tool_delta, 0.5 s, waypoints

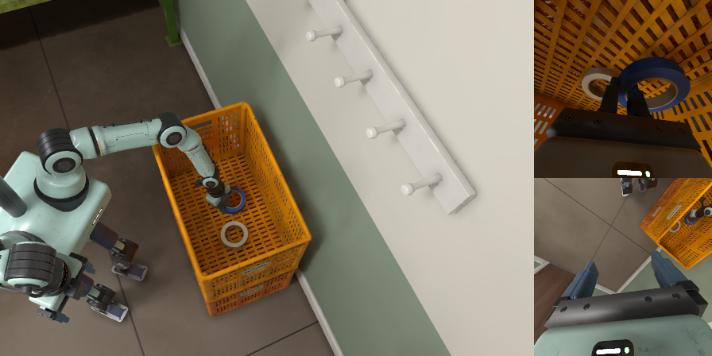R -332 981 192, 0 100 0, 35 0 94, 94. L -59 1759 693, 22 96 -16, 60 0 80, 20. Camera 2237, 6 90 43, 100 -6 0

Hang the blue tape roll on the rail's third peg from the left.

R500500498500500500500 L412496323500500526480
